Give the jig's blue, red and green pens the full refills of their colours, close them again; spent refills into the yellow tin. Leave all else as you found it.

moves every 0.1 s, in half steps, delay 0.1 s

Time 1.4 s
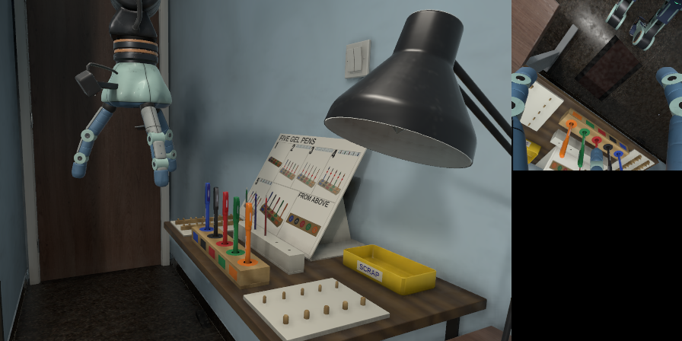C508 R458518387501600500439501579142t500418647i571541647m429541647e380429364

hold
B505502500
B516507500
B530514500
B541519500
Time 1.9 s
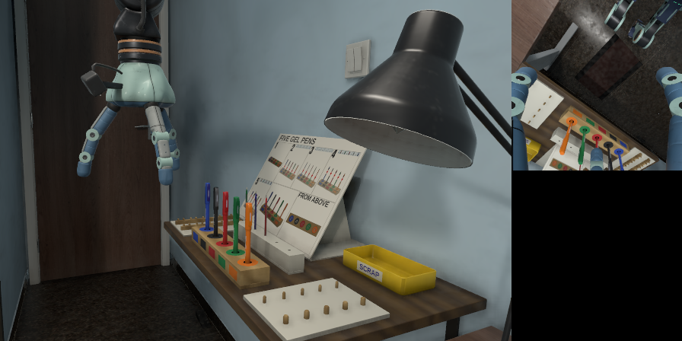C508 R460518391501600500439500579142t500418647i571541647m429541647e381429366

B544520500
B537517500
B524511500
hold
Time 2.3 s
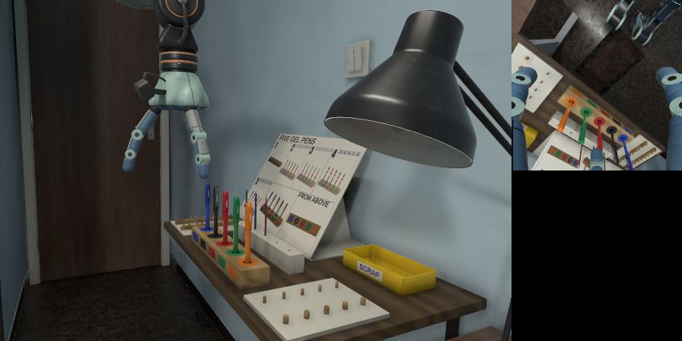C508 R470519409500600499439501579142t500418647i571541647m429541647e390429384

hold
R496498498500504500500t500501500i499500500m501500500 B500500500
R499502522500530500500t500512500i490494500m510494500
R505506549500560500500
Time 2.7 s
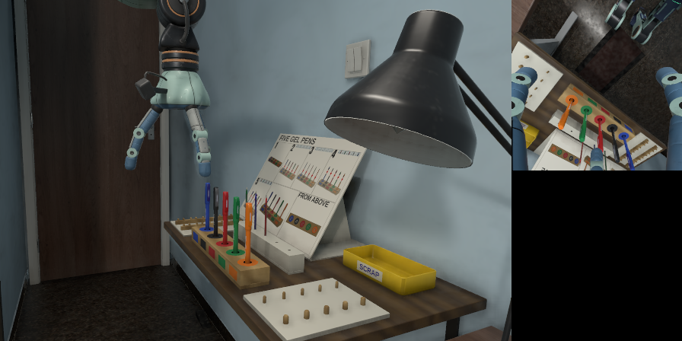C508 R470518410501600500443501582142t500419647i570540647m430540647e391429386

R503508562500584500500t500510499i491495499m509495499
R501506568500598500500t500507499i491495499m509495499
R501508577500606500500t500506500i490495500m510495500
R502508579502610499500t500506500i490494500m510494500
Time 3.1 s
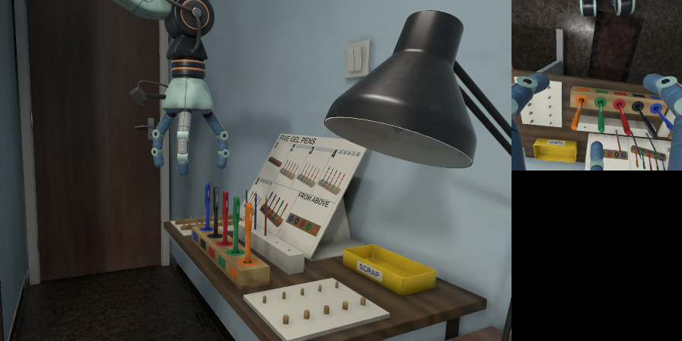C508 R471520427501600499515501599112t500435646i555532646m445532646e398431389

R502508579502610499500t500506500i489494500m511494500
R501508577502608499500t500507500i490494500m510494500
R501508577502608499500t500508500i490494500m510494500
R501508577503608501500t500508500i490494500m510494500
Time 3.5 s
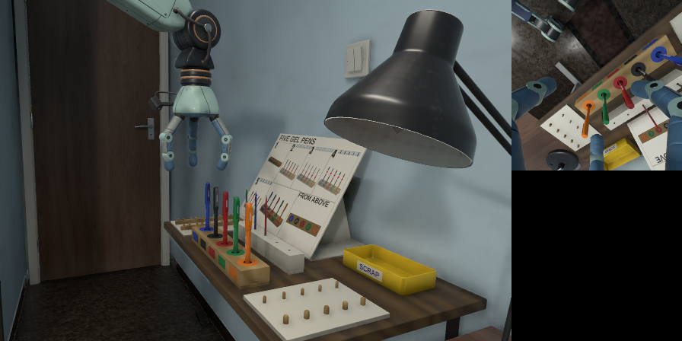C508 R472521442501600499578500563091t500441646i544526647m456526647e404433394

R502508574503608501500t500509500i490494500m510494500
R503508576500608500500t500509500i490494500m510494500
R503508576500606500500t500511500i490494500m510494500
R503510576502606499500t500512500i489494500m511494500
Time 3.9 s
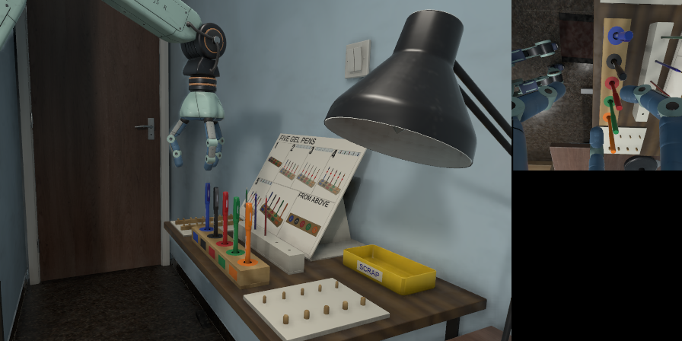C508 R472523459500600499599500485065t500453646i532519647m468519647e411437402

R502508574502608499500t500512500i489494500m511494500
R501508573502604499500t500512500i490495500m509495500
R501506558502582499500t500512500i495497500m505497500
R501504539500556500500t500512500i497498500m503498500
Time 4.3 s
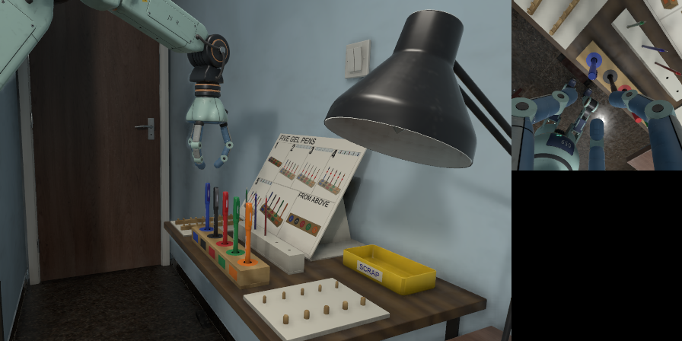C508 R473525475500600499560500420037t500468647i520512647m479512647e417443412

R500502519500528500500t500502499i496497498m504497498
R500500504502508499500t500508497i487492494m513492494
R500500500t500503500i497498499m503498499
Rt500510497i491495496m509495496
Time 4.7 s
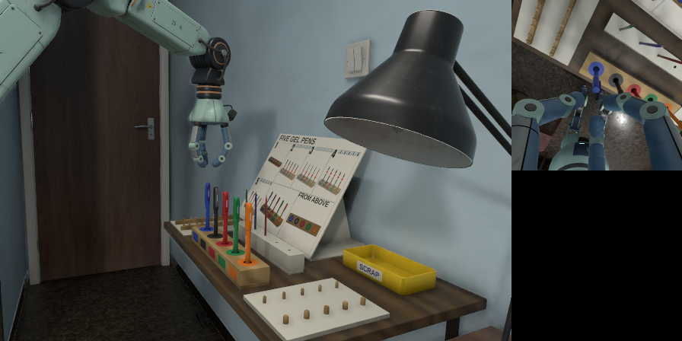C508 R473525479500600500544500410018t500477645i512507644m487507644e419445415

R500504500t500500502i507504503m493504503
R498522501m494504503
R498542501t500497502
R498550501
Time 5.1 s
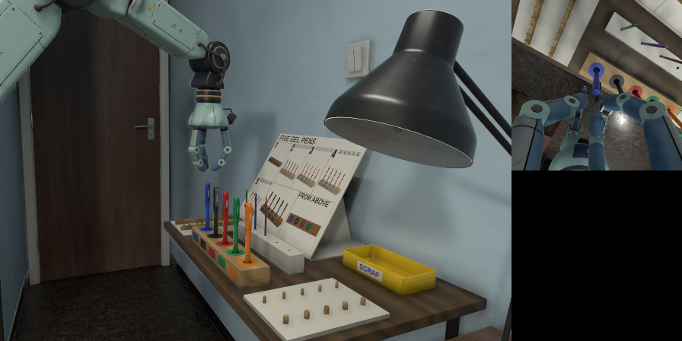C508 R473529479500600500544500410023t500479646i516509646m484509646e419445415

R500550500
R500546500
R500538500
R500522500
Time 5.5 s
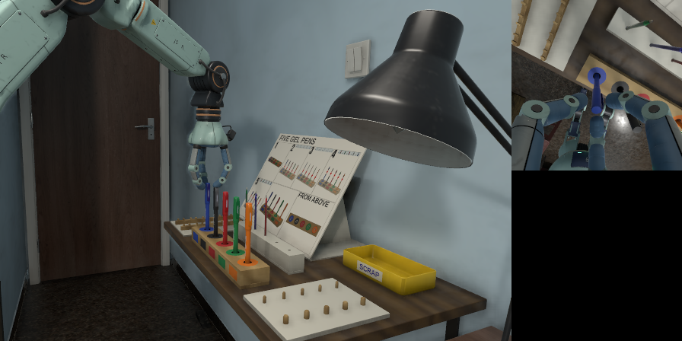C508 R473539479500600500544500410025t500479646i518510646m482510647e420447417

R500506500
hold
Rt500505500i496498500m504497500
hold
Rt500505500i496498500m505497500
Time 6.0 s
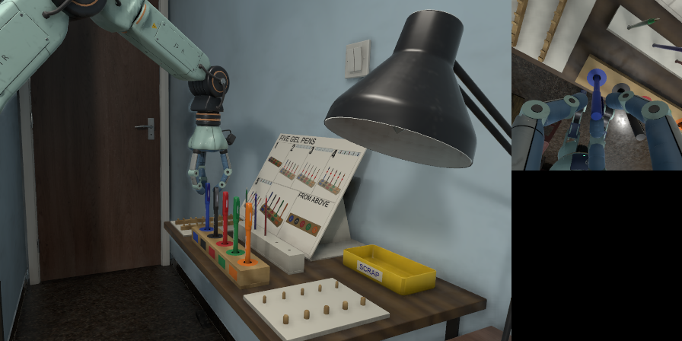C508 R473541479500600500544500410024t500480646i518510646m483510647e421448418

Rt500505500i496498500m505497500
Rt500505500i496498500m505498500
Rt500505500i496498500m505497500
Rt500499500i496497500m505497500
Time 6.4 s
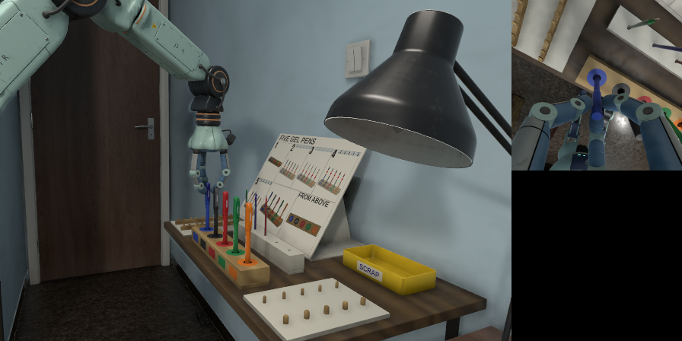C508 R473541479500600500544500410011t500486647i513507647m489506647e421448418

Rt500503499i497498499m504498498
Rt500509496i491495495m510495494
Rt500515493i485492490m515492489
Rt500515492i483491488m517490488
R500498500i483491489
R500494500500502500500
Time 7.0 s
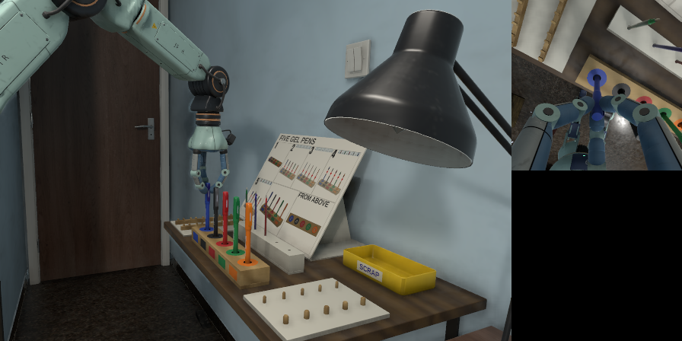C508 R473541480500600500544500410006t500489647i511506646m491505646e421448418

R500492500500514500500
R500490500500526500500
R500488500500532500500
R500492500500530500500
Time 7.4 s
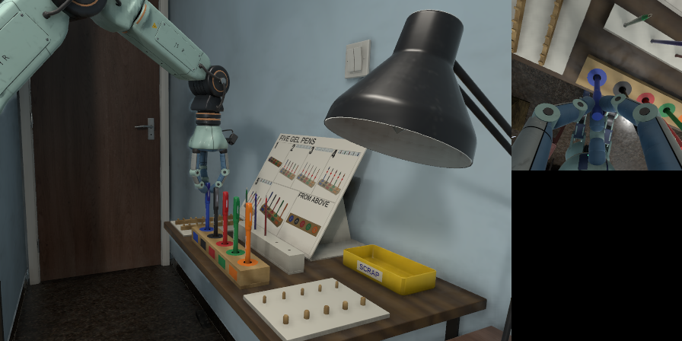C508 R473540480500600500532500405006t500489646i511506646m491505646e421448418

R500498500500518500500
hold
hold
R500468500
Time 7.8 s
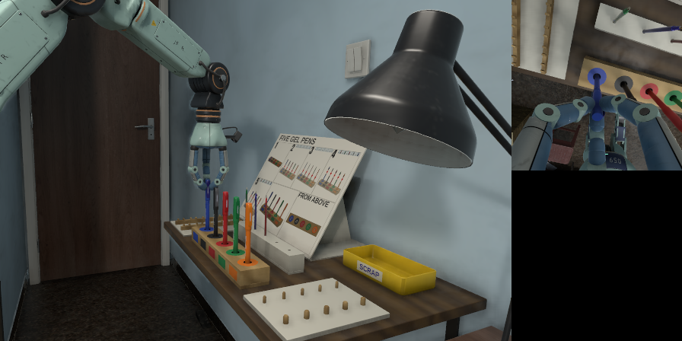C508 R473539480500600500521500402006t500489646i511506646m491505646e421447418

R502436499t500512494i485492491m514491491
R509432485500498500500t500511494i486493492m513491491
R522446467i487493492
R541470441500496500500t500510495m512492492
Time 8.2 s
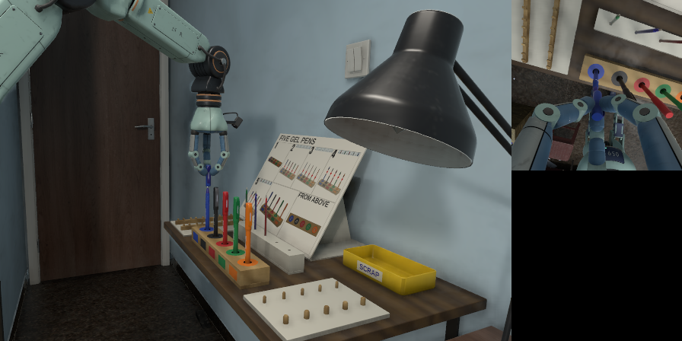C508 R474528478500600500522500402006t500489646i511506646m491505646e419445415

R558492416500494500500i488493493
R567500403498494501500i488494493
R569500400498494501500
R569500400500494500500
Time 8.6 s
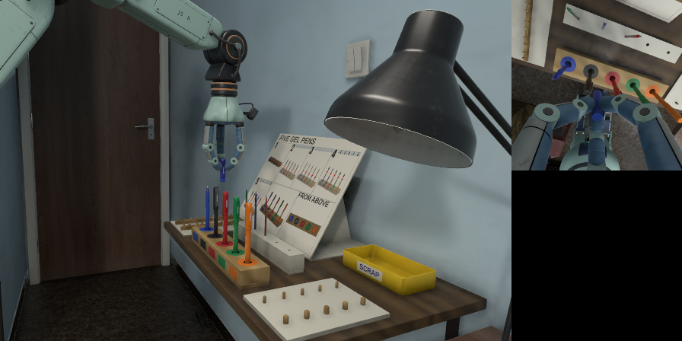C508 R485524461500600500525500403007t500489646i511506646m491505646e420443408

R566500399499494498500t500509495
R566500399499494498500m512492493
R567502401499494498500i489494493
R571502399
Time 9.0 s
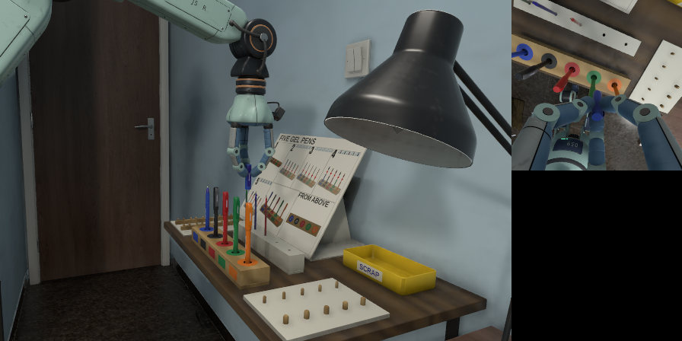C508 R500524439499600501530501405007t500488646i510506646m491505646e424443402

R569502400499496498500
R566500399499494498500
R566502399497494499500
R567508401497494499500
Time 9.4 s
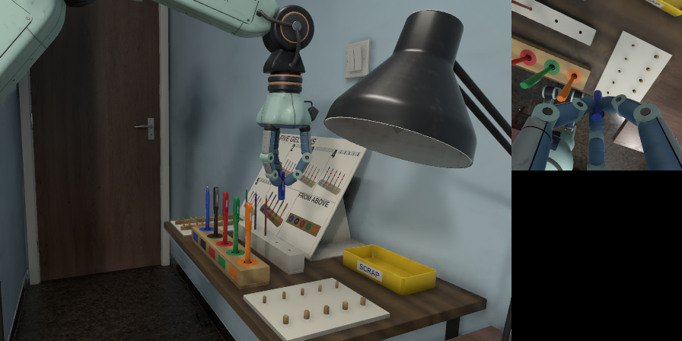C508 R515525416500600501534501406007t500488646i510506646m491505647e432446396

R565520405500494500500
R554552421500492500500
R540584439499492498500
R522606467499494498500
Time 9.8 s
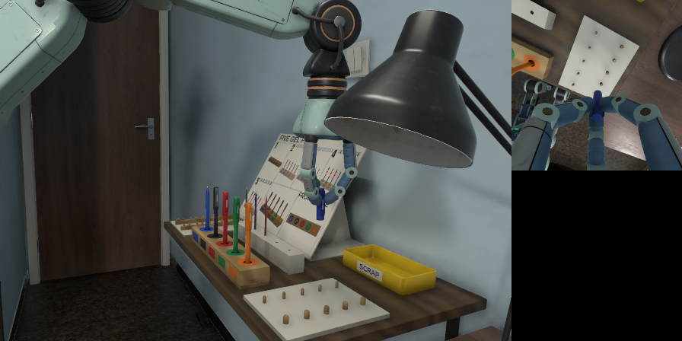C508 R528530395499600500538501408007t500488646i510506646m491505647e444453390

R507608489499494498500i490493494m512493492
R500590500
R498560501499498498500
R498530501
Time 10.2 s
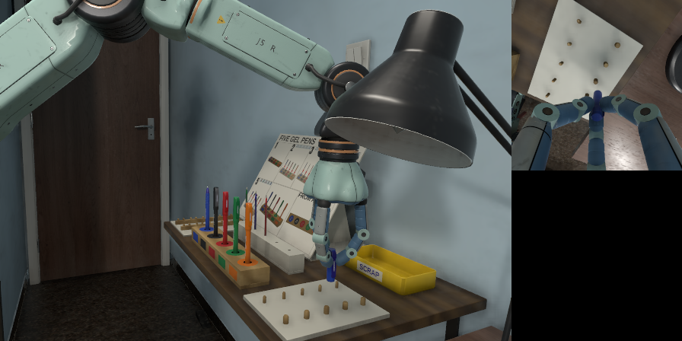C508 R531554391499600500543500409007t500488646i511506646m491505646e451461389

R498508501
hold
R500500500
hold
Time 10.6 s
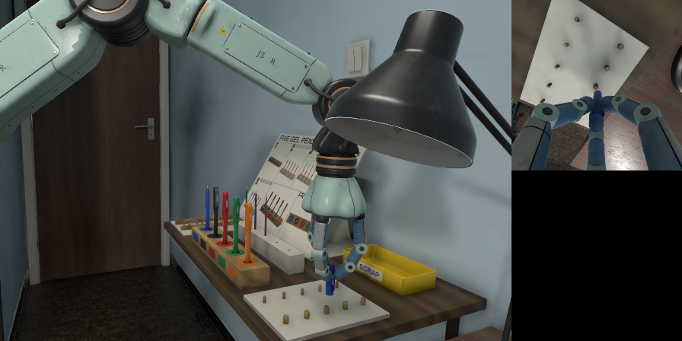C508 R531556391500600500543500410007t500488646i511506646m491505646e451461389

R498504501
R496508500
R496510500
R498510501
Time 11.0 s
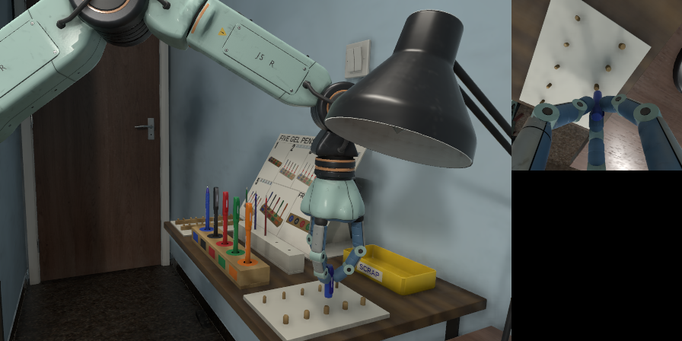C508 R531557391500600500543500410007t500488646i511506646m491505646e451461389

R498512501
R497512499
R497510499
R500510500
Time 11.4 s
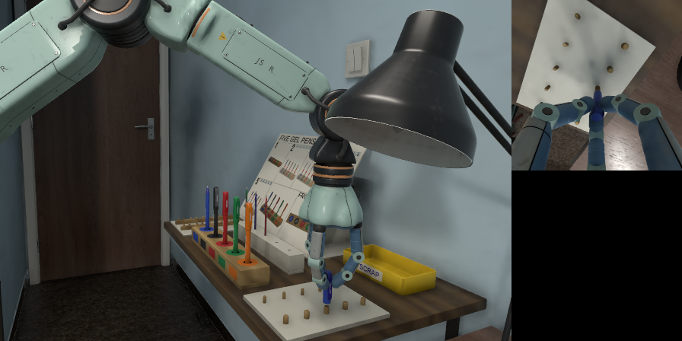C508 R530560391500600500543500410007t500488646i511506646m491505646e452461389

R501512502
R500512500
R500510500
R500510500
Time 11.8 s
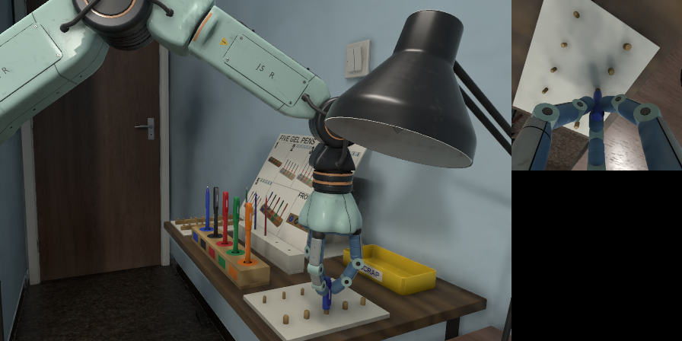C508 R530562391500600500543500410007t500488646i511506646m491505646e453462389

R500510500
R500508500t500509496i491495496m510495495
Rt500504498i496498498m504498498
Rt500499500i501500500m499500500
